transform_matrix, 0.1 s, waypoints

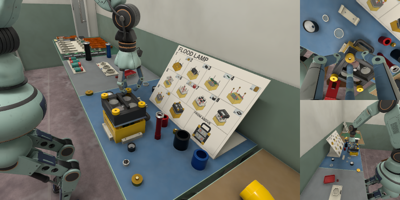R 366 -286 145, 0 1 -100, 7 -100 -1, 34, tips 0 -25 147, 22 12 147, -22 12 147. Base. Camera 124 -820 459, 46 71 -53, 85 -52 5
matrix: 0.998 0.067 0.000 0.366 0.067 -0.998 0.005 -0.286 0.000 -0.005 -1.000 0.145; gripper: 0.034; thumb: 0.000 -0.025 0.147; index: 0.022 0.012 0.147; middle: -0.022 0.012 0.147
base: 0.000 0.000 0.000

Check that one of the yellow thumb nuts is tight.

matrix: 0.998 0.062 0.005 0.366 0.062 -0.998 0.004 -0.286 0.005 -0.004 -1.000 0.140; gripper: 0.033; index: 0.021 0.012 0.146; middle: -0.021 0.013 0.146
